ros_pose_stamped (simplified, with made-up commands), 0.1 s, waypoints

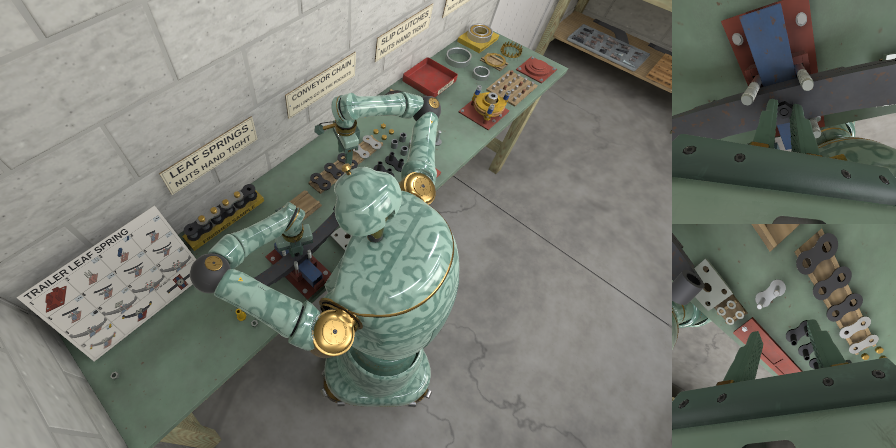R 377 -333 240, 0 0 -100, 78 -62 0, 55. L 360 10 109, 0 -1 -100, -68 -73 1, 17. Base. Camera -60 472 1268, 27 -46 -85, -86 -51 0
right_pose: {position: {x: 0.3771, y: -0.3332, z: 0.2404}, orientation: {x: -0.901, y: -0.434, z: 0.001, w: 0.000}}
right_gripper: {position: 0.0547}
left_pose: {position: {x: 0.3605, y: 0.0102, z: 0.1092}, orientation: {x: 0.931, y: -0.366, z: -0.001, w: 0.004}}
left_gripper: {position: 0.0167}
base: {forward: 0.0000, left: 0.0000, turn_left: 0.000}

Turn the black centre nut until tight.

right_pose: {position: {x: 0.3768, y: -0.3333, z: 0.2404}, orientation: {x: -0.900, y: -0.437, z: 0.000, w: 0.001}}
left_pose: {position: {x: 0.3603, y: 0.0102, z: 0.1102}, orientation: {x: 0.927, y: -0.375, z: -0.002, w: 0.003}}
left_gripper: {position: 0.0009}
base: {forward: -0.0001, left: 0.0000, turn_left: 0.000}
